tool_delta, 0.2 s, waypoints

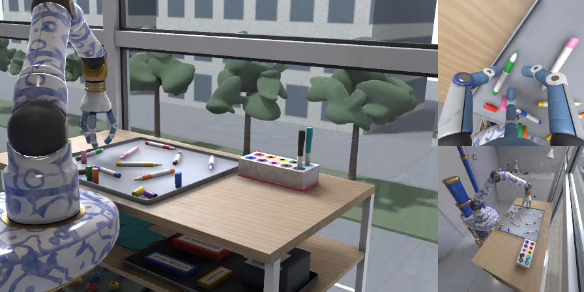R -358 393 1530, 0 100 0, 86 0 -50, 43, tips 0 -30 147, 26 15 147, -26 15 147. Base. Camera 1222, 1 25 97, 100 -2 0

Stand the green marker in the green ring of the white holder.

R500500515500501500490t500506500i495497500m505497500 B501500500
